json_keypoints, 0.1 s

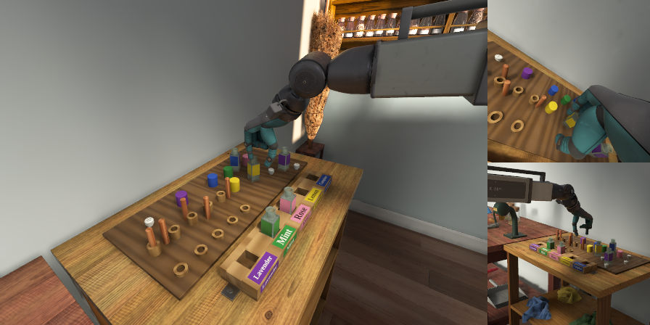R 731 -15 121, 0 1 -100, 97 -25 0, 21, tips 15 20 122, 15 76 123, 6 35 83, -8 31 78, -18 32 70. Camera 498 428 367, 47 -75 -46, -85 -52 -2
{"arm": {"points": [730.3, -16.1, 241.4, 710.9, -10.1, 121.4, 750.3, -20.3, 121.4], "thumb": [15.1, 19.7, 122.0], "index": [14.9, 75.7, 122.5], "middle": [6.4, 35.1, 83.2], "ring": [-8.4, 31.1, 77.9], "little": [-18.0, 32.1, 70.0]}}

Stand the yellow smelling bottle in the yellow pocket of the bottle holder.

{"arm": {"points": [759.5, -54.4, 240.6, 739.8, -49.4, 120.6, 779.9, -58.7, 120.7], "thumb": [15.2, 20.1, 121.8], "index": [14.4, 75.9, 122.5], "middle": [6.5, 36.1, 86.2], "ring": [-8.4, 31.1, 77.6], "little": [-17.4, 32.5, 71.0]}}
